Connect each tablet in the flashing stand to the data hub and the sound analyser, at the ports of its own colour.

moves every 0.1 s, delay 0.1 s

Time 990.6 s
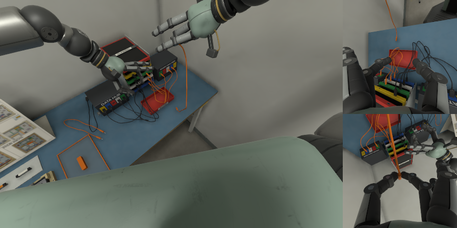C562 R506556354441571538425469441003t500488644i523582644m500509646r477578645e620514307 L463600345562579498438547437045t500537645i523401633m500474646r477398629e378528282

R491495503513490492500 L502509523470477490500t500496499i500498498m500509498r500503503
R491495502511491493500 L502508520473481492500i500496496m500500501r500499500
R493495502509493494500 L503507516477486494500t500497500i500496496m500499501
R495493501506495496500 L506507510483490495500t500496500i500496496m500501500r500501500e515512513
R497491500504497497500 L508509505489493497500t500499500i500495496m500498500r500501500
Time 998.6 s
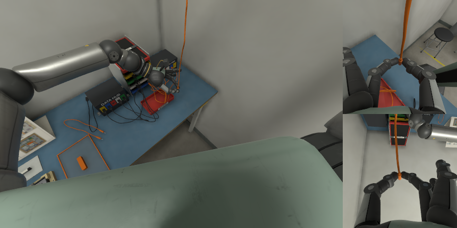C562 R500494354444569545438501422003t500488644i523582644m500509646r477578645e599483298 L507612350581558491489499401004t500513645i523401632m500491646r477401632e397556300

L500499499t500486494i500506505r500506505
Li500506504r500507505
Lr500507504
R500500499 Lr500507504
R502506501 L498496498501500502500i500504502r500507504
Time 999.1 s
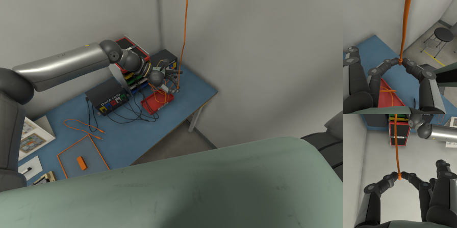C562 R500494354444569545438501422003t500488644i523582644m500509646r477578645e599483298 L507612351581558491489499401003t500512644i523411640m500492646r477410639e397556300

R505513505 L495491497501500503500i500505503r500507504
R510522510e512512505 L493486496501500505500i500505503r500507504
R513529513 L491483495500500507500i500505503
R516536517 L489478494501500508500
R518542520 L486476494502501510500
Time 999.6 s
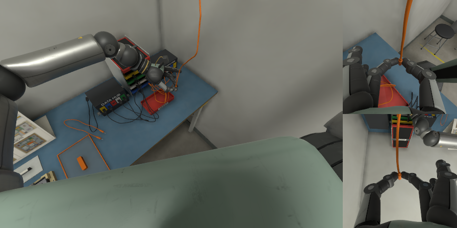C562 R504504359444569546438501422003t500488644i523582644m500509646r477578645e605489300 L504607349577564491489500401003t500512644i523416643m500492646r477420644e396550300

R518544521500500499500 L482475495505503512500
R519545521499502498500e514523506 L479475497510506513500e501461498
R518542520497504498500e509517506 L474478500516511515500e502457495
R516541520496505497500e504514508 L469479504521515517500e503456493
R514535518496506496500 L467484507524518517500
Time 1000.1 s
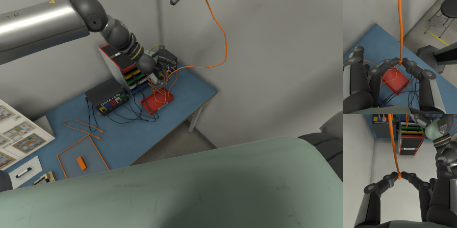C562 R514528371447571546435500424003t500488644i523582644m500509646r477578645e613502304 L493595348559581497479512403003t500512644i523418644m500492646r477421645e394531298

R512530516495506496500 L467489509525521518500
R510526514494506495500 L467490510524523519500
R509525513495507495500 L469491510521524521500
R509525513496507496500 L470492510519524523500
R510526514495507496500 L470492511517525524500e514471494
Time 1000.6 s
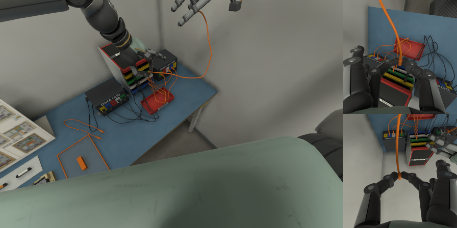C562 R521546381458579544427499432003t500488644i523582644m500509646r477578645e611505309 L475589354531594518436534432003t500512644i523418644m500492646r477421645e396513293

R509530517495506495500t500513494i500499500m500477487 L471492512515525525500
R508535520496505495500e487505514 L472491514514524526500
R505541523498503497500i500498501e489510515 L478493515513521522500
R502545525499500498500i500497501m500477488e489515517 L485495515512517517500
R499546526500498499500e489519517 L493497514511513511500
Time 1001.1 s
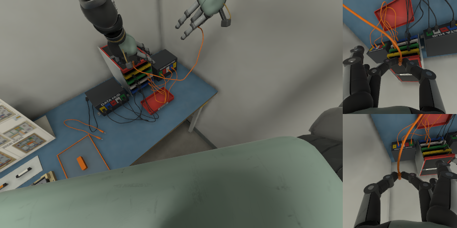C562 R525565392468586541421500439003t500488644i523581644m500508646r477578645e606508316 L459585362500593538403509476003t500512644i523418644m500492646r477421645e403500290

R497546526501496500500 L499498514510509507500
R495546525502494501500 L503499513508506503500
R494547524502493501500 L506499512507504501500
R494543520502495501500 L506501509506503500500
R494538516502496501500 L504503507505503500500
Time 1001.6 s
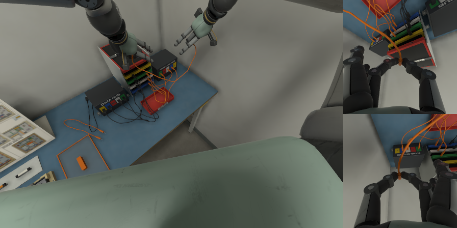C562 R524591406465585538426500433003t500488644i523578645m500508646r477578645e600520324 L458583371496585553400499493003t500512644i523418644m500492646r477421645e405499291

R494533512501497501500e488517511 L502503504503502500500
R495531510501498501500e487514510 L501503502502501500500
R495529508 L500504501502501500500
R495530507501499500500 L501505500
R494530507 L500505500501500500500
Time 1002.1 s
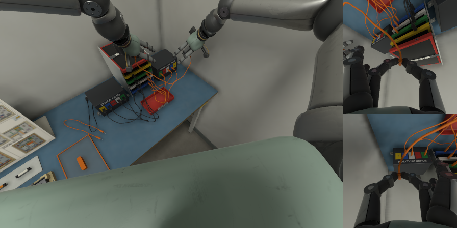C562 R521610414462584538429500429003t500488644i523578645m500508646r477578645e594529329 L460586374498582558400499497003t500512644i523418644m500492646r477421645e405501292

R494530506 L500506500
R494531505 L500507499
R494530504 L499507498
R495530504 L499506498
R494530504 L499506498
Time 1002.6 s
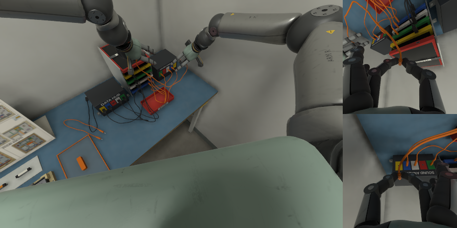C562 R518628418462584538430500429003t500488644i523578645m500508646r477578645e588539333 L460590374498581558400499497003t500512644i523418644m500492646r477421645e405504293

R494529505 L500506499e502502503
R495527504 L500506499
R496522503 L499504499
R498514501 L499503498
R499505500
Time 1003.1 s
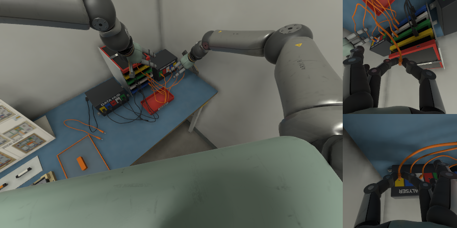C562 R515644421462584538430500429003t500488644i523578645m500508646r477578645e581550335 L460593374498581558400499497003t500512644i523418644m500492646r477421645e405505294

hold
hold
hold
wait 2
R498498501501500501500
R497498502503500503500
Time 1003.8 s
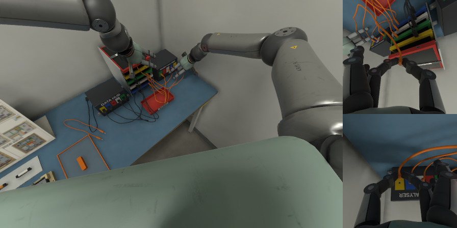C562 R515646421462584538430500429003t500488644i523578645m500508646r477578645e580551336 L460594374498581558400499497003t500512644i523418644m500492646r477421645e405505295

R497498503503500503500
R498497503503500503500
R496497503
R496500503
R495500503
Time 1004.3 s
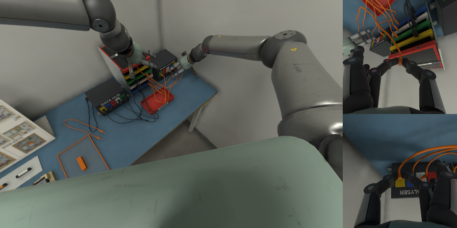C562 R513645424458581542430500429003t500488644i523578645m500508646r477578645e581553335 L460594374498581558400499497003t500512644i523418644m500492646r477421645e405505295

R495501503
R496501503
R497500502
R497499502
R496498502t500514494m500478489
